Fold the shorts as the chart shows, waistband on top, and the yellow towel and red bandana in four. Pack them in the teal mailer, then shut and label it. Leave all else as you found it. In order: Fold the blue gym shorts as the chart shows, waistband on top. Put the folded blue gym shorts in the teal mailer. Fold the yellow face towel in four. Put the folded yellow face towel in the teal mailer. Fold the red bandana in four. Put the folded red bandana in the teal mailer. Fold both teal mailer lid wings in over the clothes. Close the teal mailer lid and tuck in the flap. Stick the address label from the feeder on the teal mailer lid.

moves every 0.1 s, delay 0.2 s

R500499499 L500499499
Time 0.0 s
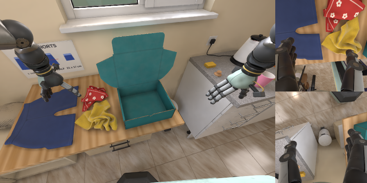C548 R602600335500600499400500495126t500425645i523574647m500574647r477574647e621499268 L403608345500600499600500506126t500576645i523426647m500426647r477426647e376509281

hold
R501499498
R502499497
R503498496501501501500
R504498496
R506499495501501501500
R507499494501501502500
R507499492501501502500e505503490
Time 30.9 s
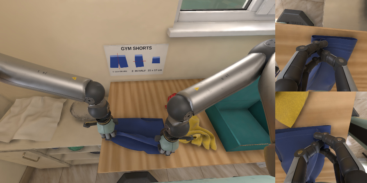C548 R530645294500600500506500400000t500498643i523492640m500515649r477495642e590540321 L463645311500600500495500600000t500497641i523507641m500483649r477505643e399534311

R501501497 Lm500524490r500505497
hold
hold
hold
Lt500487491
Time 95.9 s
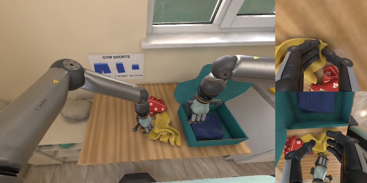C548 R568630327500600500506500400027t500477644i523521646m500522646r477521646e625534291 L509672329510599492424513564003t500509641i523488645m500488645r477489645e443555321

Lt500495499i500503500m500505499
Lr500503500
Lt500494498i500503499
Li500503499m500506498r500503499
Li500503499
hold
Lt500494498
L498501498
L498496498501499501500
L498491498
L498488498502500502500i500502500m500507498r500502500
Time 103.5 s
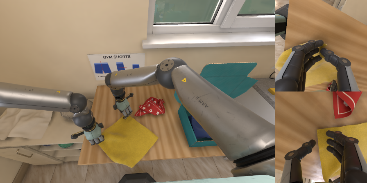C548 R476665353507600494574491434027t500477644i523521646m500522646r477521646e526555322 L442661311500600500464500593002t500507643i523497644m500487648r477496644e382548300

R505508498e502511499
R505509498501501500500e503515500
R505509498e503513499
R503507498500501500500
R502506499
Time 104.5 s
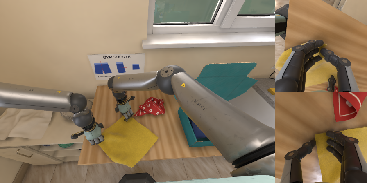C548 R478672353507600494573491432026t500478644i523521646m500522646r477521646e527561322 L442662311500600500464500593002t500507643i523497644m500487648r477496644e382548300

R503503497t500509498m500495499r500495499
R503502497499500499500t500508498i500496499
R503501497499500499500t500506498i500496499m500496499r500496499
R502501498499500499500t500504499m500496500r500496500
R502501498499500499500t500503500i500497500
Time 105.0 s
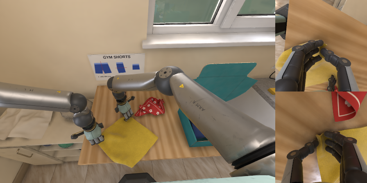C548 R478672352508599493573489432013t500486642i523516645m500517645r477517645e526562321 L442662311500600500464500593002t500507643i523497644m500487648r477496644e382548300

Rt500503500m500497500
R502501498499500499500i500497500m500497500r500497500
Rt500503500i500497500m500497500
Rm500497500r500497500
Rt500503500i500497500m500497500
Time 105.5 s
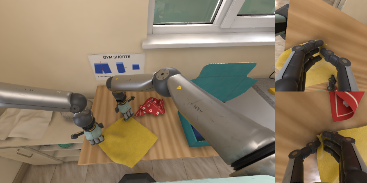C548 R479672352510599491572486432006t500490641i523512645m500513645r477513645e524562320 L442661311500600500464500593002t500507643i523497644m500487648r477496644e382548300

Rr500497500
R500500499500500500500t500503499i500497500m500496499r500497499
Rt500503499r500497499
R501501499t500504499i500498500m500496499r500497499
hold
Ri500498500m500495499
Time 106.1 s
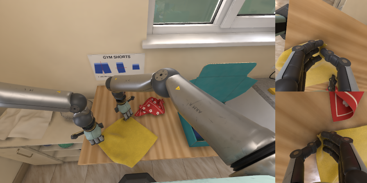C548 R479672352511599490572486432003t500492642i523509645m500512645r477510645e523563320 L442662311500600500464500593002t500507643i523497644m500487648r477496644e382548300

Rr500498500
R501500499
R500495499501501501500t500504498i500498499r500498500 L499501502500498500500r500501500
R500490499502502502500m500495499 L496502504500496500500t500493496
R500489500503502503500t500505498i500498500r500498500 L495502506500496500500
R500490500503502503500 L494501507500496500500t500493497
R500492501502505502500m500494498 L493501510500499500500
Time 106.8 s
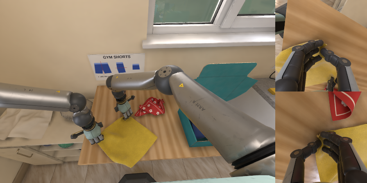C548 R479670352509599492571488431002t500492642i523507644m500512646r477508645e525561321 L441662313500600500460500592002t500507643i523497644m500487648r477497644e381548299

R500494503502509502500i500499500 L491501514
R500496504502510502500t500505498 L489501518501503500500e496504497
R500497506502510502500e502502501 L488501521501504500500e496508496
R500497507501510501500e499502498 L487501523500503501500e498506499
R500497507502510501500m500493498r500499499 L486501525500503501500
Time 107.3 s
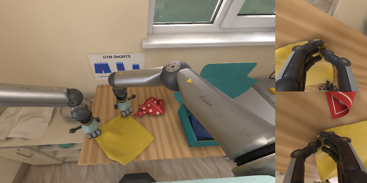C548 R478666354504600496562494422002t500493642i523506645m500512646r477507645e531558323 L435663321500600500461500592002t500507643i523497644m500487648r477497644e379548297

R500498507502510502500 L488501527500503500500
R501497509502510502500i500499500r500499500 L489500528501503500500
R501498509502510501500 L491500527501503500500
R500498508502510501500 L492500526501503500500
R500499508501510501500t500505498r500499500 L494500524500505500500
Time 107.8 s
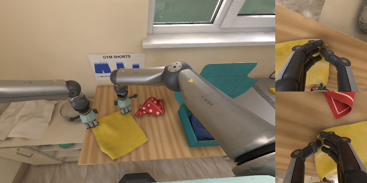C548 R477666359501600499546498411001t500493642i523505645m500512646r477506644e532559323 L428664336500600500467500594002t500507643i523497644m500487648r477497644e379550298

R501499508500509501500 L495500523500507501500
R501499508500509500500 L496500524501507501500
R502499508501509500500 L497500524501506500500e514499513
R502499508501509500500t500505498 L497500522500506500500
R501499509500509500500i500499500 L496499523501507500500
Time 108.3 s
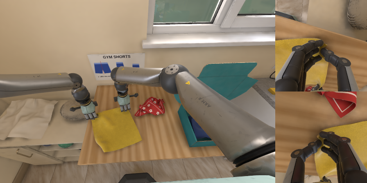C548 R477665364500600500529500404001t500493642i523505645m500512647r477506645e530561322 L425665350500600500477500597002t500507643i523497644m500487648r477497644e384550302

R501499509500509500500 L497499524501507500500
R502499510500509500500m500492498r500499500 L497500523500507501500
R503500509500509500500 L499500522500507501500
R503499508500508500500 L499499522501506500500
R502498504501505500500t500506498 L500498513501504500500
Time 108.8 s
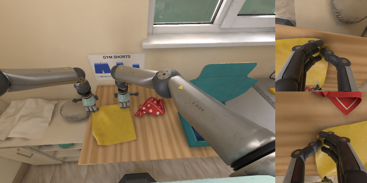C548 R477666370500600500512500401001t500493643i523504645m500512647r477505645e524564320 L423666363500600500490500599002t500507643i523497644m500487648r477497644e393551308

hold
Rr500499500
Ri500499499m500492497
Rt500506497m500491497 L501499499
Ri500499500
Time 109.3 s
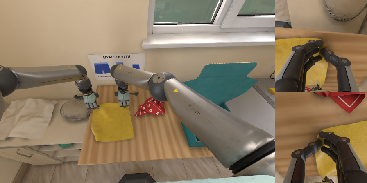C548 R477666372500600500505500400001t500493643i523504645m500512647r477505645e520565318 L423665368500600501495499600002t500507643i523497644m500487648r477497644e397551310

R502499498
L502499499
Rr500499499
hold
Rt500507497
hold
